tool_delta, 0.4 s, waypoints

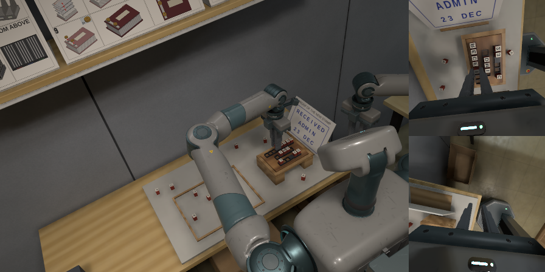R 422 1008 930, 0 100 -1, 55 -1 -83, 28. L 123 1029 967, 0 100 0, 48 0 -88, 15. Base. Camera 1968, -12 69 72, 99 17 0

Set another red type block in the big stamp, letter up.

L502500506500500501494 B500500500
